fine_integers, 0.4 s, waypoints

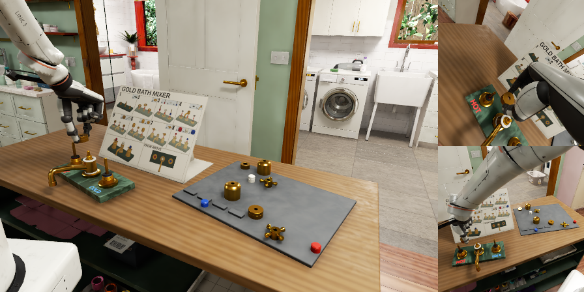R 671 147 147, 0 -1 -100, 100 -9 0, 19, tips 21 38 176, 21 92 178, 10 64 89, -14 60 80, -31 60 72. Base. Camera -191 -369 464, 93 6 -36, 8 -100 2
67097,14744,14685,23176,21105,-35,1887,2127,3774,17643,2145,9202,17769,952,6382,8936,-1406,6031,7967,-3119,5968,7197,0,0,0

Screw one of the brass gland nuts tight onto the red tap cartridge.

68369,19055,14485,23169,21146,79,375,2238,5228,17321,2340,7866,17393,950,6397,8947,-1426,6063,7952,-3062,5969,7180,-62,0,0
